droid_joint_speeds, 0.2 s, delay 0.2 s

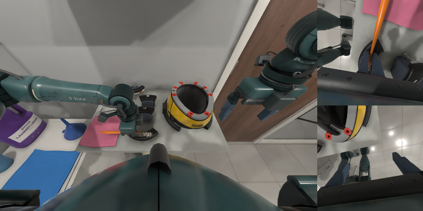R joints 112 70 -89 134 -69 100 -114, 302 -251 225, 0 0 -100, 0 -100 0, 110. L joints 90 37 -102 124 -97 80 -3, 340 107 60, 0 0 -100, 100 -1 0, 10. Torso joints 431. Base. Head 0 47. Camera 108 1 479, 68 0 -73, 0 -100 0

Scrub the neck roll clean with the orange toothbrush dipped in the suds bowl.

[0.00, 0.00, 0.00, 0.00, 0.00, 0.00, 0.00, 0.00, -0.05, -0.46, 0.07, -0.24, 0.03, 0.04, 0.22, 1.00, 0.000, 0.000, 0.000, 0.00, 0.00, 0.00]
